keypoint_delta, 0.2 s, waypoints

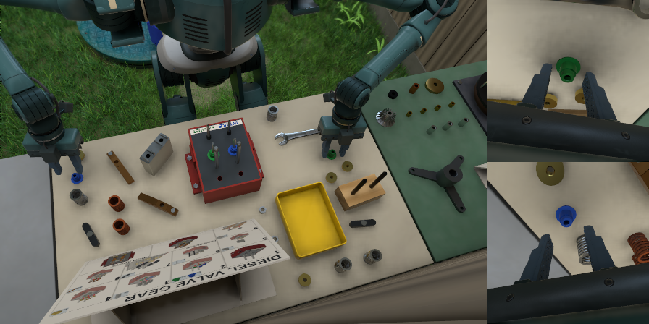R -395 822 361, 1 97 -25, 100 0 7, 41. L 299 860 446, 3 97 -26, 100 0 10, 41. Base. Camera 881, 5 90 43, 100 -5 0

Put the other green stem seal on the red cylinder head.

R500500500 L499506500500499500500499500
